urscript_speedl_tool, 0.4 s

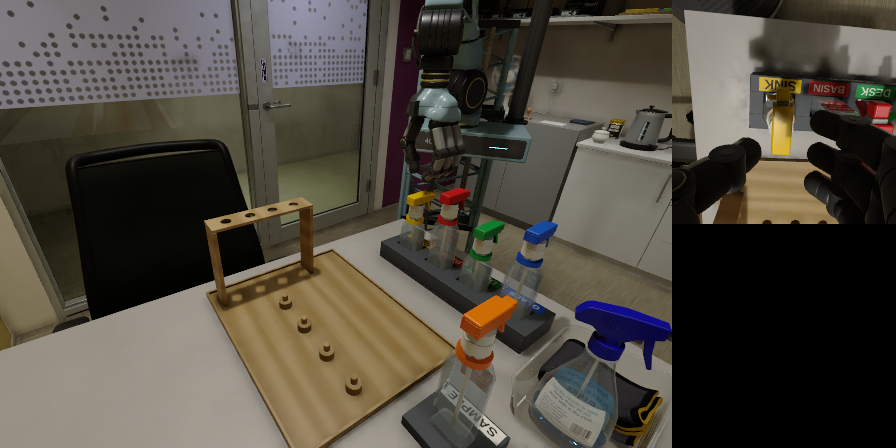R 214 255 776, 2 100 -5, 59 -5 -81, 39, tips 0 -32 176, 30 30 178, 0 31 178, -30 31 178. Base. Camera 508, 1 47 88, 100 -2 0

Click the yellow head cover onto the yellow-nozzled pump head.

speedl(in_tool([0.058, 0.008, -0.126, 0.00, 0.00, 0.00]), a=5)
rq_move(156)
set_thumb([0.000, -0.023, -0.001])
set_index([0.000, 0.024, 0.000])
set_middle([0.000, 0.022, 0.000])
set_ring([0.000, 0.022, 0.000])
set_base([0.000, 0.000, 0.000])
